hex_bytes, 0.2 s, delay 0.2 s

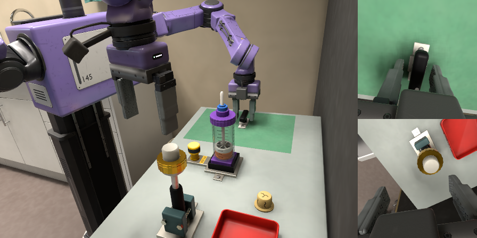R -72 185 393, 0 100 0, 71 0 -70, 94. L 182 405 797, 0 100 0, -91 0 42, 42. Base. Camera 436, -5 44 90, 99 11 0

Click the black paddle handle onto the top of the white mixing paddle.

800800800800800800000800800800800800800FF0800800800
